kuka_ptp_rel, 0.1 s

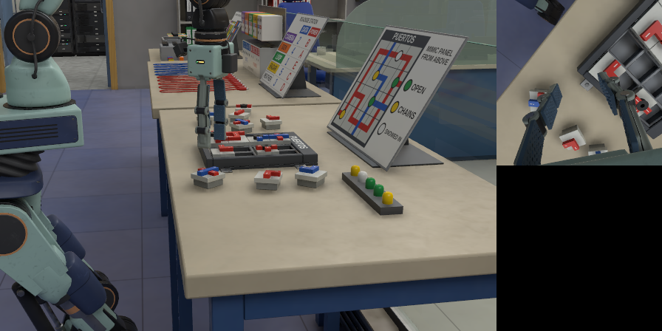R joints 10 20 -31 123 16 41 -6, 336 -235 931, 0 1 -100, 73 68 1, 62. Torso joints 350. Base. Camera -114 -1401 1217, 40 88 -27, 91 -42 0

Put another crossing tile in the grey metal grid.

PTP_REL {A1 2.23, A2 1.32, A3 -1.09, A4 -0.92, A5 1.51, A6 0.09, A7 1.00}
